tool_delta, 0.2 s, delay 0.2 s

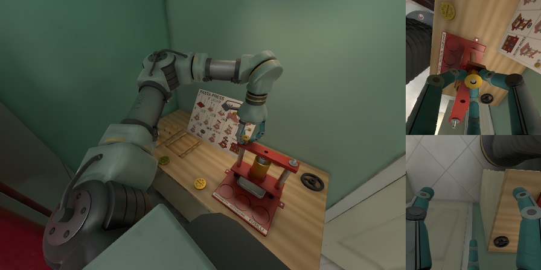R 466 404 -14, 0 100 0, -42 0 91, 142, tips 0 -82 147, 71 41 147, -71 41 147. L 160 336 388, 0 100 0, -17 0 99, 25, tips 0 21 146, 17 -11 146, -19 -9 146. Base. Head 44 39. Camera 594, 0 64 77, 100 0 0

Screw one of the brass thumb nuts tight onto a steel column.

R500500500 L501501499501499619485t500486494i482512489m523508488 B500500500
